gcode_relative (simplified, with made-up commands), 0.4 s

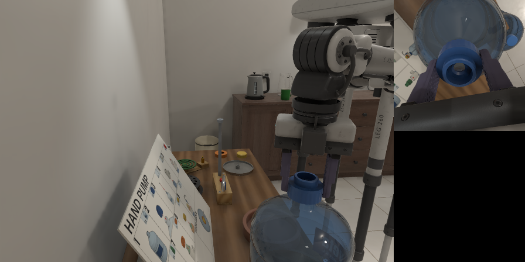R 758 350 274, 0 -1 -100, -66 75 -1, 54. Base. Camera 1105 607 504, -45 -84 -31, -88 48 -2

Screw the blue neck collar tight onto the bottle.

G91 G1 X-0.1 Y0.5 Z-0.1 A-0.2 B0.0 C-18.4 S65.4
